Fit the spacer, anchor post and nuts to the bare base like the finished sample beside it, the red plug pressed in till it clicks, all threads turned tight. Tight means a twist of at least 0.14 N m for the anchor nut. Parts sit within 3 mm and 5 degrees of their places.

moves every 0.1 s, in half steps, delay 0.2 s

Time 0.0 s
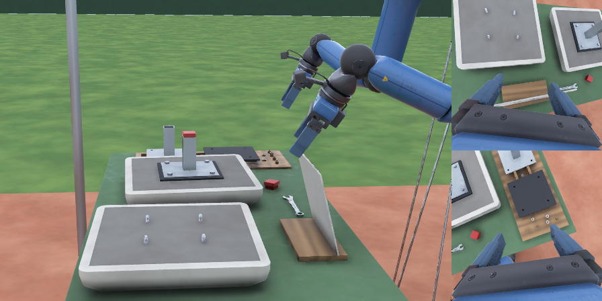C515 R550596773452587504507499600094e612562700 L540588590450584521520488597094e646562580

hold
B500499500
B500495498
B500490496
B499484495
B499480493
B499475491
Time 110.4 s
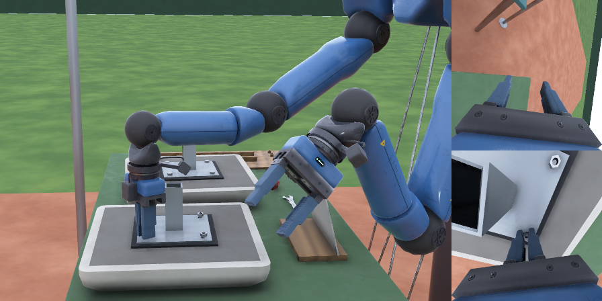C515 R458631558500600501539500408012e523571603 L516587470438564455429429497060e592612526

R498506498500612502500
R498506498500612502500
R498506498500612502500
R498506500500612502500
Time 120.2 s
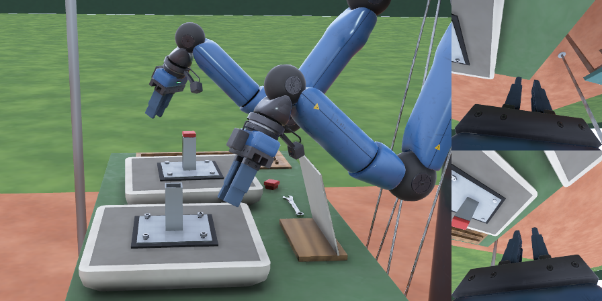C515 R451584649459589518467504406023e539579644 L501596513459587473543493410023e590590540

R493522444529408472500 L489528549535442501500
R495524442527408472500 L491526549533440500500
R496524440526406475500 L490526551530440498500
R499524441522406475500 L490528553528440497500
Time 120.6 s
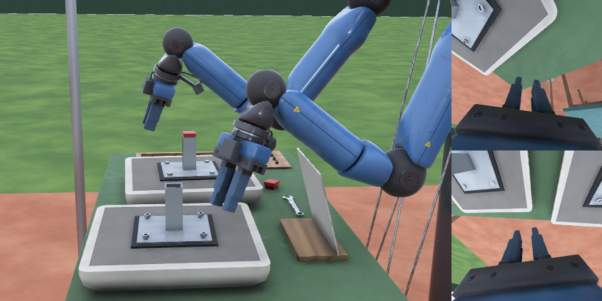C515 R449590636468594514538526411023e535576639 L498602524469593480578513439023e585588542

R499524441520406476500 L490530553527438495500
R498524439518404478500 L491528557525438493500
R500526437516402478500 L489530559523438491500
R501528435514402479500 L488530562520438490500
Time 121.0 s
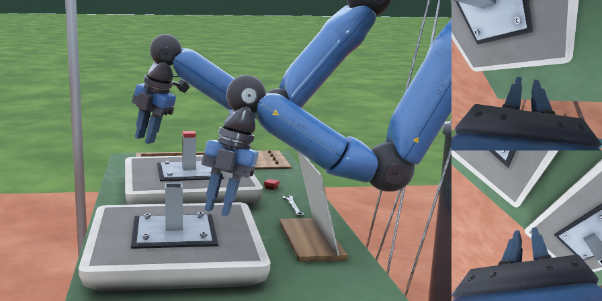C515 R449595622477597509590525465023e532573635 L496609536481597487597517484023e580586544

R501530435511402482500 L490532565520438488500
R505536432509402482500 L490532563516442489500
R507540431507402482500 L489530559512452489500
R509548429503402483500 L492526551510464490500
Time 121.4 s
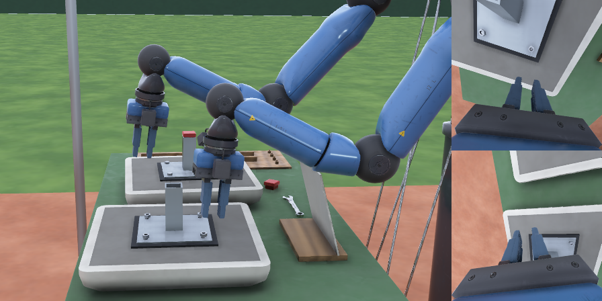C515 R449603608487599505592510539023e529569629 L493616549493600495595508531023e573582548

R509556429501404485500 L493522536507474493500
R507568444500414488500 L496520523504484497500
R506570460496428491500 L498518511502492500500
R504556481497458494500 L500518502
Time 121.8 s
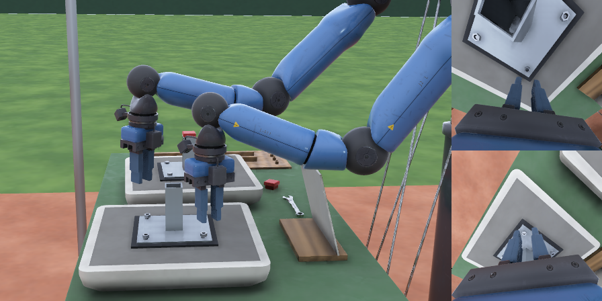C515 R451616593497600502545500590023e526564623 L491622558499600499586501551023e569580550

R503536495498484498500 L500514500
R502518500
L502500500500500500500
hold
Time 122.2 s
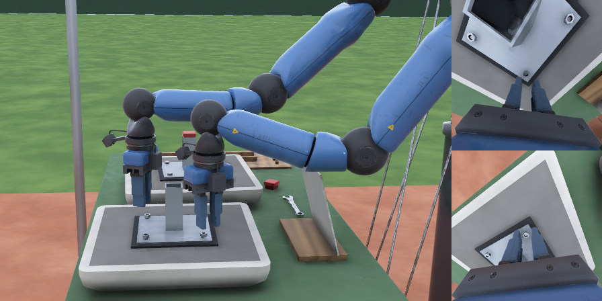C515 R452625590500600500526500597023e525563622 L491625558500600500586500552023e570580550

hold
L500500500
hold
R506502497 L495502505
R515508491502500502500 L486508513
R518516488 L484514513
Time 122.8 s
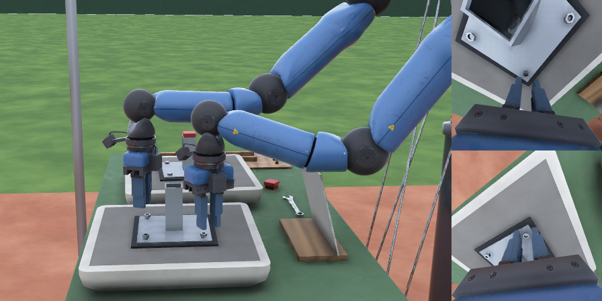C515 R452625590500600499526501597023e526563622 L491625558500600500586500552023e570580550

R511522494500498500500 L491520508
R504522497 L497522505
R502522500 L500522502
R502516500 L500516500
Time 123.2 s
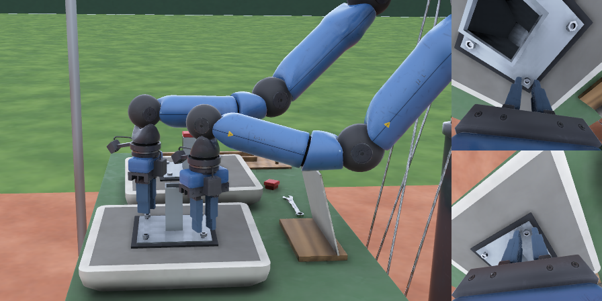C515 R454629589499600500525500597023e527565621 L489629561500600500586500552023e568579551

hold
hold
hold
hold
